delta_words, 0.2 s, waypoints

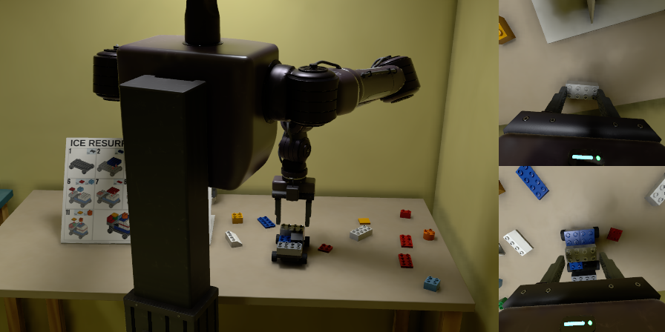R 119 759 1543, 0 100 0, 99 0 -16, 67. L -141 815 1863, 0 100 0, -94 0 34, 57. Base. Camera 852, 0 36 93, 100 0 0

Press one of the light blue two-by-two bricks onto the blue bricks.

R right 17 up 18 near 11 cw 1 close 37 L right 30 up 18 near 9 cw 12 close 13 B500500500
